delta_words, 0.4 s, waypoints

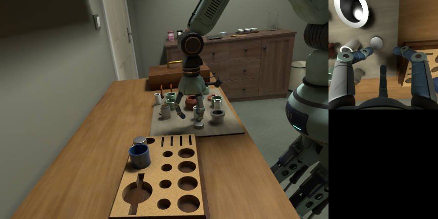R 66 367 737, -2 100 -1, -60 -2 -80, 54, tips 0 -35 146, 30 17 147, -31 18 146. Base. Camera 437, -4 41 91, 99 11 0

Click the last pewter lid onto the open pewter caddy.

R right 20 down 22 away 17 tipaway 1 cw 4 tipright 1 open 1t500500500i500500500m500500500 B500500500
